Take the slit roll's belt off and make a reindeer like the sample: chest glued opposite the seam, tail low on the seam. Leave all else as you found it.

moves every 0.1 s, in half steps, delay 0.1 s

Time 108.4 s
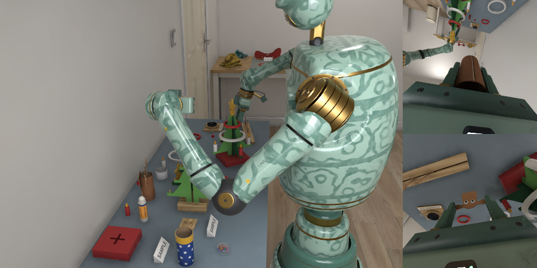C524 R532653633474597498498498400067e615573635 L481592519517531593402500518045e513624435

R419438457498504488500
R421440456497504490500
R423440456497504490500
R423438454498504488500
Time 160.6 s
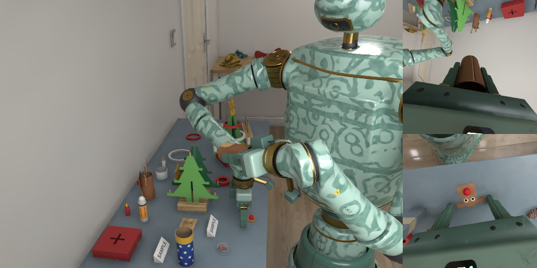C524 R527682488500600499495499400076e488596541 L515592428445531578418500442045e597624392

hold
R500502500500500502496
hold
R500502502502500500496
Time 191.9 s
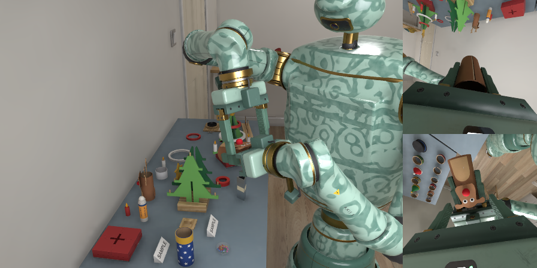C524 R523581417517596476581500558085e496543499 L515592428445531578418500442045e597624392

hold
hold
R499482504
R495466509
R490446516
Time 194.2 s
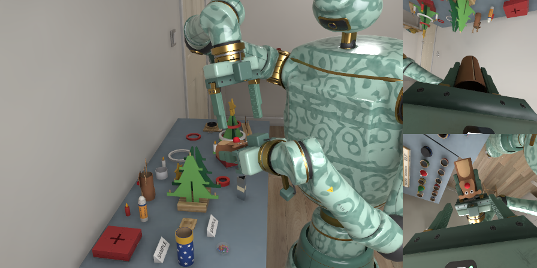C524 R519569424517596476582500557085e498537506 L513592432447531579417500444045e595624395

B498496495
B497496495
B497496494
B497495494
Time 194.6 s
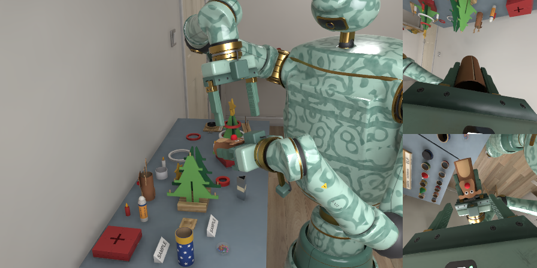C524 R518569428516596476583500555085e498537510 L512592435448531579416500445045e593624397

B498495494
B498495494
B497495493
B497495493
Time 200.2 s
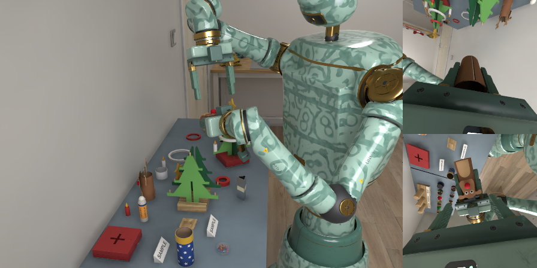C524 R507569470511596473592500539085e502537555 L502592479464531588408500462045e575624426

B498498497
B499498497
B499498497
hold
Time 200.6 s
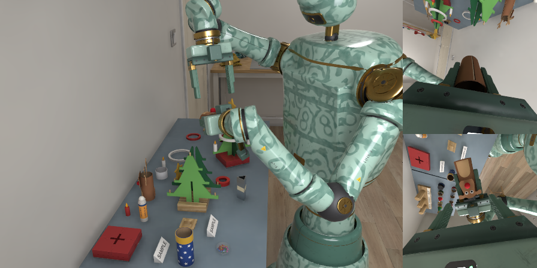C524 R507569472511596473593500538085e503537557 L502592481465531588407500463045e574624427

hold
hold
B500499499
hold
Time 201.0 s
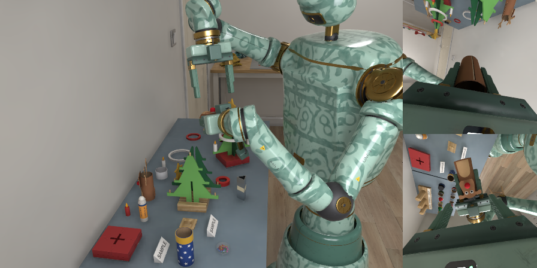C524 R507569472511596473593500538085e503537557 L502592481465531588407500463045e574624427

hold
B499499499
B499499498
B499498498
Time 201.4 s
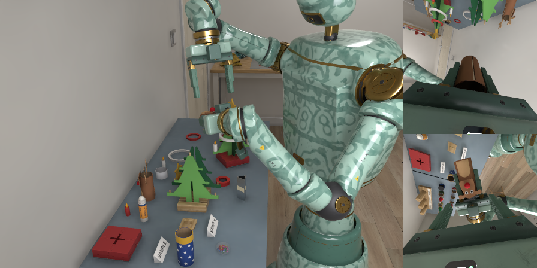C524 R506569473511596473593500537085e503537558 L502592482465531588407500463045e574624428

B499498497
B498497497
B498497496
B498497496
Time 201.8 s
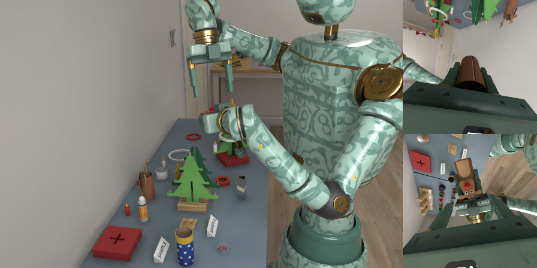C524 R506569475511596473593500536085e504537560 L502592484466531589407500464045e573624429

B498497495
B498497495
B498496495
B498496495
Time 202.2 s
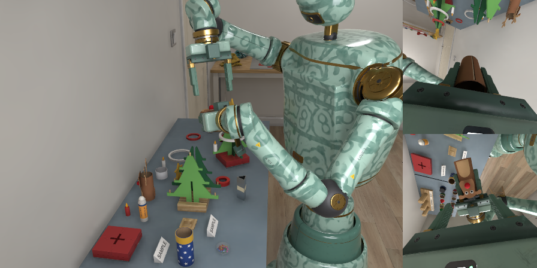C524 R506569478510596473594500535085e504537563 L502592487467531589406500465045e572624432

B498496494
B497495494
B497495494
B497495494
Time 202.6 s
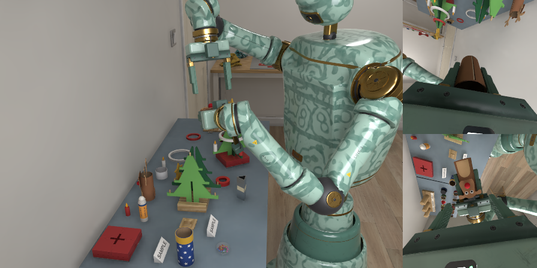C524 R505569482510596473594500534085e505537567 L501592491469531590406500467045e570624434

B497495493
B497495493
B497495494
B497495494
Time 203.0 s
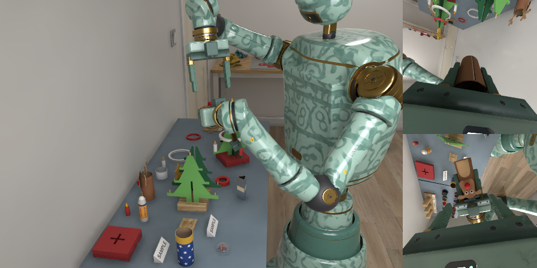C524 R505569486509596472595500532085e506537571 L501592495470531590405500468045e569624437

B497495494
B498496493
B498496494
B497496494
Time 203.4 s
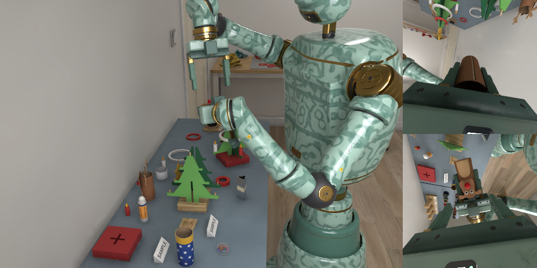C524 R505569491509596472595500530085e508537576 L501592500472531591404500470045e568624441

B497495494
B498496494
B498496495
B498496495
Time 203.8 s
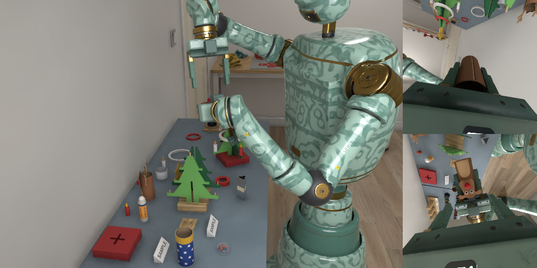C524 R504569495508596472596500528085e509537579 L501592504473531591404500472045e567624443

B498497496
B498497496
B498497496
B499497497
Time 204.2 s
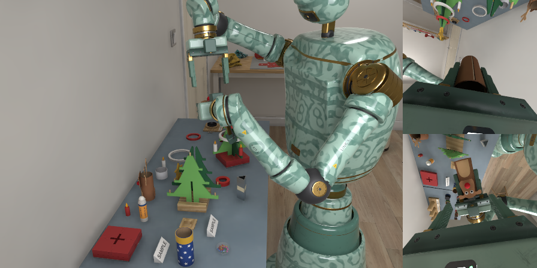C524 R504569498508596472596500527085e510537582 L501592507475531592404500473045e566624445

B499498498
B499499498
B499499498
hold
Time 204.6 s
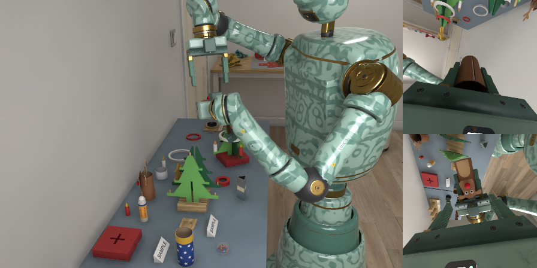C524 R504569499508596472596500526085e510537584 L501592508475531592403500474045e566624446

hold
hold
B500499499
hold
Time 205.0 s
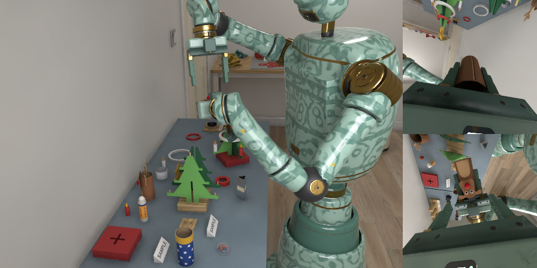C524 R504569500508596472596500526085e510537584 L501592509475531592403500474045e566624447

B499499498
hold
B499498498
B499497497
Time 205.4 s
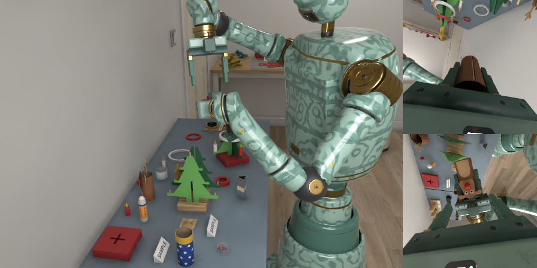C524 R504569501507596472597500526085e511537585 L501592510476531592403500475045e565624447

B498497496
B498497496
B498497496
B498497495
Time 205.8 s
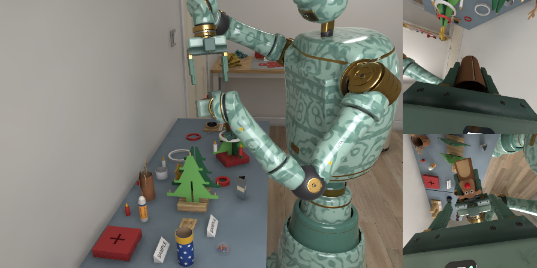C524 R504569503507596472597500525085e512537587 L501592512477531592403500475045e565624449

B498497495
B498496495
B498495495
B497495494
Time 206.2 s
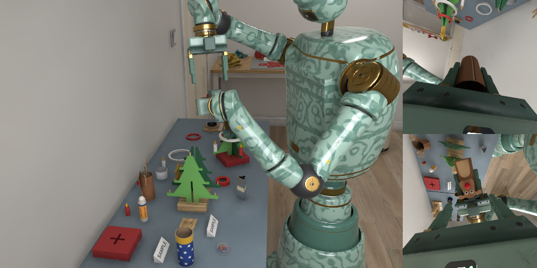C524 R504569506507596472597500524085e513537590 L501592515478531592403500477045e564624451

B497496494
B497496493
B497495493
B497495494
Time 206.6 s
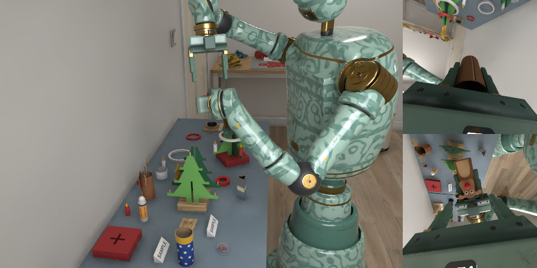C524 R504569510506596472598500522085e514537594 L501592519480531593402500479045e563624454

B497495494
B497495494
B498495493
B498495494
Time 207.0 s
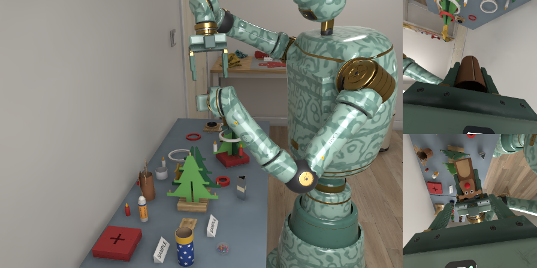C524 R504569514506596472598500520085e516537598 L501592524481531593402500480045e562624458

B497496494
B497496494
B497496494
B498495494
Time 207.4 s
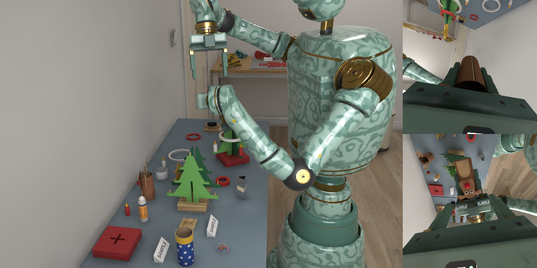C524 R504569519505596471598500518085e518537602 L502592528483531594402500482045e561624461

B498496495
B498496495
B498497496
B498497496
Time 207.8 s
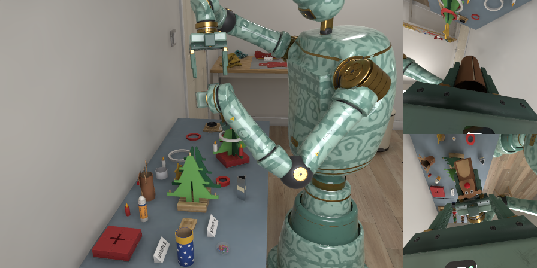C524 R505569523505596471599500517085e519537606 L502592532485531594401500484045e560624464

B498497496
B499497496
hold
B499499498
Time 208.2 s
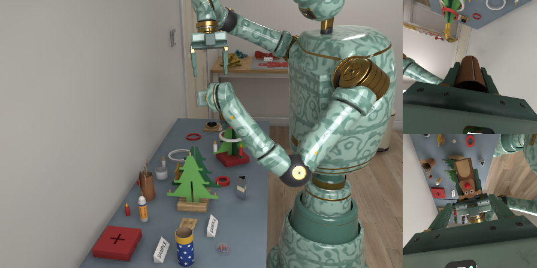C524 R505569525504596471599500516085e520537608 L502592534486531594401500485045e560624465

B499499498
B499499498
hold
hold
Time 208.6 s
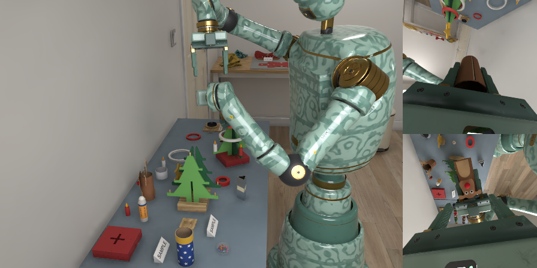C524 R505569526504596471599500515085e521537609 L503592536486531594401500485045e560624466

B500499499
B499498498
B498497497
B498497496
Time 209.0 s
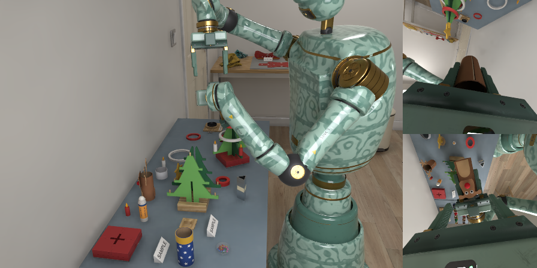C524 R505569526504596471599500515085e521537610 L502592536486531594401500486045e560624467

B498496495
B498496495
B497496494
B497496494
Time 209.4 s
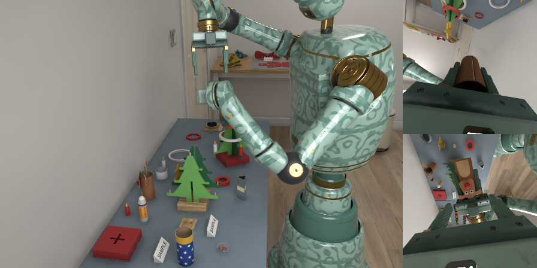C524 R505569530504596471599500513085e523537613 L503592540488531594401500487045e559624470

B498496494
B498496495
B498497496
B499498497
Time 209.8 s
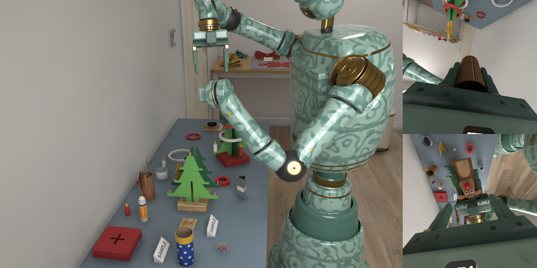C524 R506569534503596471599500512085e525537616 L503592543489531594401500489045e558624472

B499498498
hold
hold
hold
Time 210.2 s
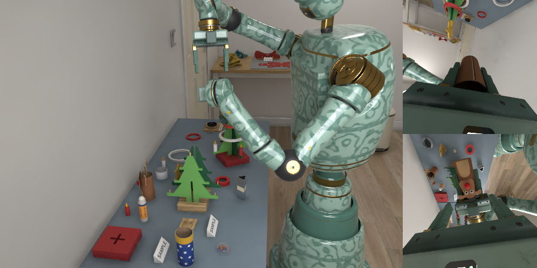C524 R506569535503596471599500511085e525537617 L504592545490531595401500489045e558624473

hold
hold
hold
R500502530502508500496
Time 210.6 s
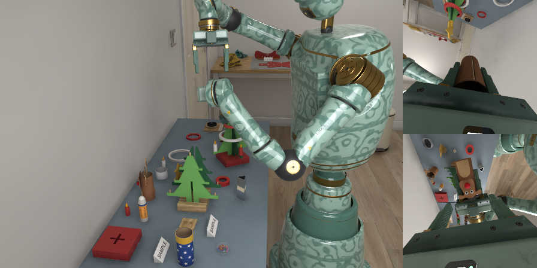C524 R506569535503596471599500511085e525537617 L504592545490531595401500489045e558624473

R498506561502516500500
R496508589502524500496
R494510604504528499500
R495512610506530499496
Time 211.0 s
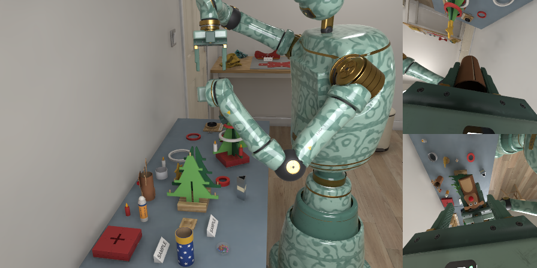C524 R505571552499596473600500495077e527537633 L504592545490531595401500489045e558624473

R497516609506528497500 L502498500500500498500
R499520609506530497496 L500500500502494484500
R499524609506532499500 L500500502504490467500
R503528607504532499496 L500498502506486453500
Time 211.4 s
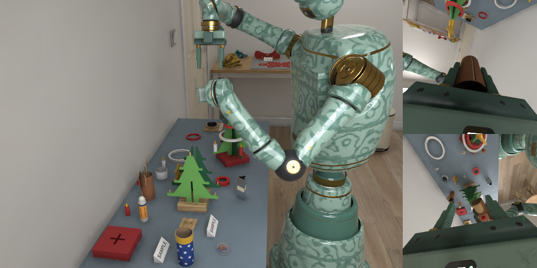C524 R504575574494597476596500474069e534539652 L504592545490531594402512486045e558623472

R505532606504532499500 L500498500506482443500e500492482
R505534606504532499496 L500500500507480436500
R506536604504532499500 L500500500508480438500
R508542602504534499496 L500498500508480438500
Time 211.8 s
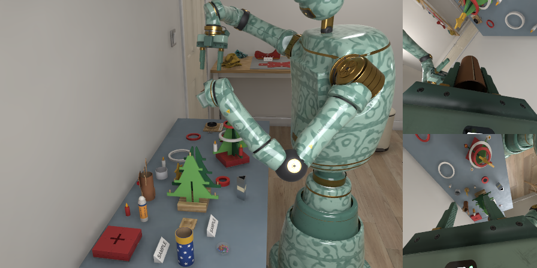C524 R505583596489597480588500452061e545545669 L504592545490531595419553474045e558621468

R511548597504532501500 L500498500506480439500e500490484
R515554593502530502496 L500498500505480437500
R516560589502528502500 L500500500507480436500
R520564584502528502496 L500500500508480438500
